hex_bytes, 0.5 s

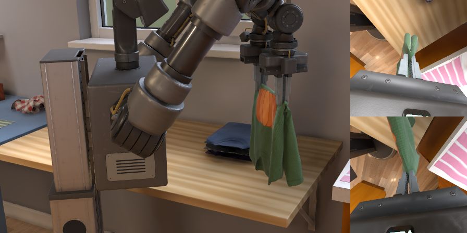R 260 341 1204, 0 100 0, 98 0 19, 6. L 230 341 1358, -1 100 0, 98 0 20, 6. Base. Camera 662, -1 30 95, 100 4 0

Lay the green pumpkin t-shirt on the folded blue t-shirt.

800800800800800800F698057FA801800800800F768DB823C03
